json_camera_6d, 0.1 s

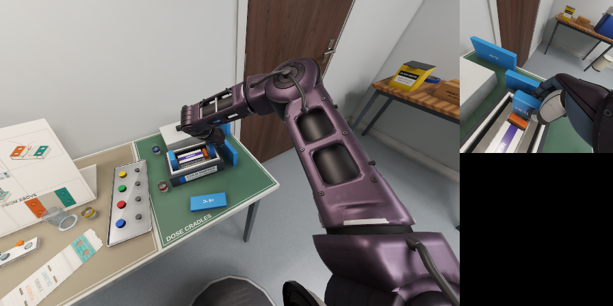R -73 -40 632, -30 45 84, 88 -21 43, 16, tips 13 25 104, 20 53 105, 5 53 105, -8 35 47, -18 35 42. Base. Camera 550, 0 -69 -73
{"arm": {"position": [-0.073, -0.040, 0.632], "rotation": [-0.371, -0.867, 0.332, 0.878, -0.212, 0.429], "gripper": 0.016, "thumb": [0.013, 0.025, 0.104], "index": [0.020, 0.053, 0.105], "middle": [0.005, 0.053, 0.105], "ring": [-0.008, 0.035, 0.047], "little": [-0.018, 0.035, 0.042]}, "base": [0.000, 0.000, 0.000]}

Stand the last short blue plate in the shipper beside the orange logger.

{"arm": {"position": [-0.072, -0.028, 0.645], "rotation": [-0.372, -0.867, 0.331, 0.878, -0.213, 0.429], "gripper": 0.001, "thumb": [0.014, 0.040, 0.099], "index": [0.019, 0.044, 0.103], "middle": [0.005, 0.046, 0.102], "ring": [-0.008, 0.035, 0.048], "little": [-0.018, 0.035, 0.042]}, "base": [0.000, 0.000, 0.000]}
